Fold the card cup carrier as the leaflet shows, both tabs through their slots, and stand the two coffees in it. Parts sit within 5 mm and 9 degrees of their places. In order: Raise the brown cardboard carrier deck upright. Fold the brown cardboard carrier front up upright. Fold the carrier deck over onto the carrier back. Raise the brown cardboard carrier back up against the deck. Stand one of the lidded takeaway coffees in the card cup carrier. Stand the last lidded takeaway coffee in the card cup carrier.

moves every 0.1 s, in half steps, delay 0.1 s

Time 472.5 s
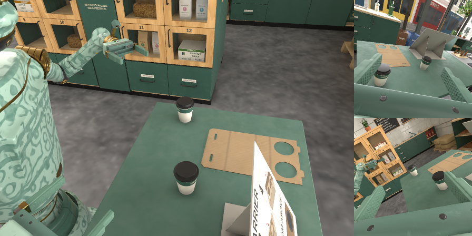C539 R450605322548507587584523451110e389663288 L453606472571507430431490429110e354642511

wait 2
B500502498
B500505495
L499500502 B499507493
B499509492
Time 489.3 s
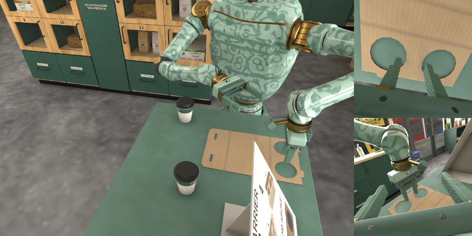C539 R552628422556507418417500444100e474640520 L583667398501600500526500597042e647584414

R508522505512498507500 L500514504
R508524505512500507500
R510524504511500509500 L501504503500498500479
R511524502512500507500
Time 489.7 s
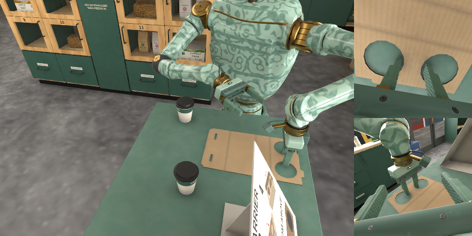C539 R554634423556518419418500443100e474637518 L583669399501600500525500597041e647585414

R508524503512500507500
R507524504511500509500
R507524504511500509500
R508524503512500507500e505494492
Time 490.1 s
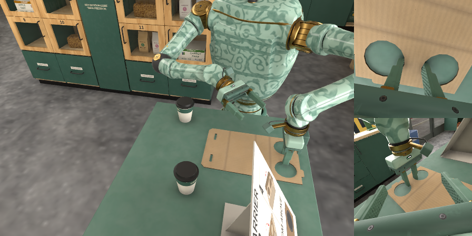C539 R556639424554528421418499443100e474635516 L583669399501600500525500597034e647585414

R510524504512500507500e506494490 L499502502
R510524504512500507500e503492488 L499492502
R507524504512500507500e503490488 L499480502500496500500
R507522504511498509500 L500476504500484500500
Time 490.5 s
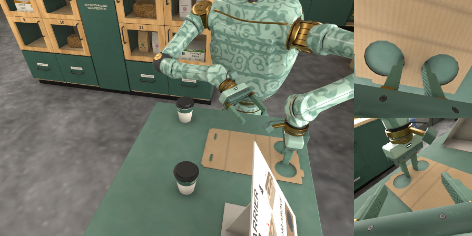C539 R558644424553536423418500443100e475634514 L583669399501600500525500597034e647584414

R508522505511498509500 L497480508500472500500
R508522505510500506500 L497490508500468500500
R507524504512500507500 L496496507500466500500
R508524505512500507500 L495500508500466500500
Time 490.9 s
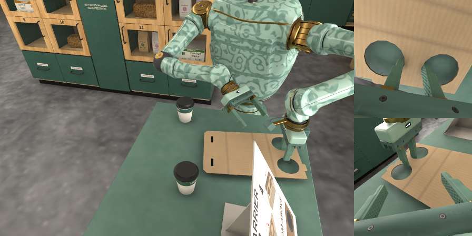C539 R559650425551547428418500443100e477630510 L582665400501600500503500600034e647583415

R508522505511500509500 L496506510500468500500
R508524505511500509500 L499516506499476502500
R507522504510500506500 L500522504499486502500
R505512503507500504500 L499514502
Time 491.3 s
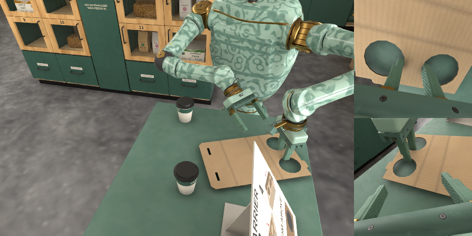C539 R561655426548555431418500443100e478629508 L581667402501600500483500599034e647584414

L499504502
hold
hold
R500520486502502497500
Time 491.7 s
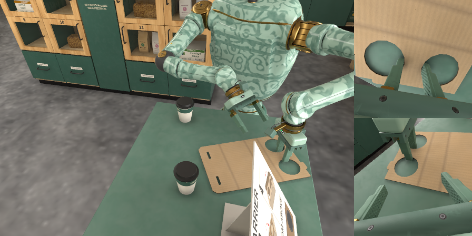C539 R562656426547558433418500443100e479628507 L581669402501600500481500598034e646585414

R501540472504502493500 L502498501500498500500
R501540472503502492500
R501530479501502494500e516522501
R500522488502502497500
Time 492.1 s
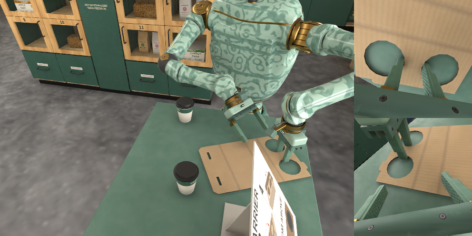C539 R562664421548557434417505444100e482631506 L581669402501600500480500598034e646585414

R500512493501502498500 L499498502501500498500
R500506496 L499488502503502488500
R500506500 L499478502503502476500
L497476501505502470500
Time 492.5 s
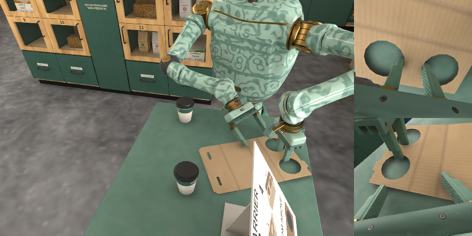C539 R562666419548557433417506445100e483633506 L581667402510599502481500598034e640581412

R501506503504502498500 L494476501506500468500
R503506499504508498500 L494474501506500468500
R503504495503516499500 L494474499505500470500
R506506490503526499500 L493474500505500470500
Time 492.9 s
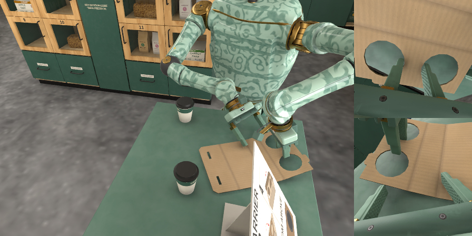C539 R562665419544557431414506450100e485635507 L580662401534594505482501598034e624575411

R508506484503534499500 L491472504507498469500
R508506476502538497500 L489474507508496468500
R506508471502540497500 L489478510510496469500e429500505
R504510474501528494500 L489488514509498482500
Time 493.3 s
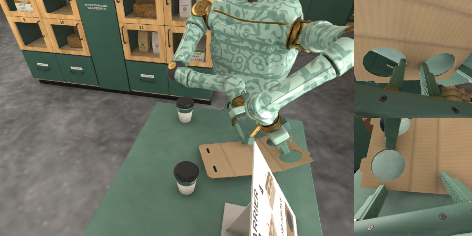C539 R562665418529557423405504468100e491640507 L579657400553585507482503598026e611572411

R505512480
hold
L492502509506500501500
L491502506506500501506
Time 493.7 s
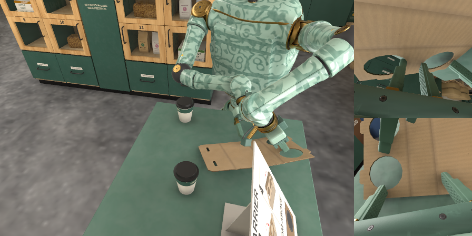C539 R562664417521557420403504478100e496644506 L579656401558581509481503598025e606573412

hold
hold
R505516489 L493508507504502517500
R505518489 L496518507503504530500
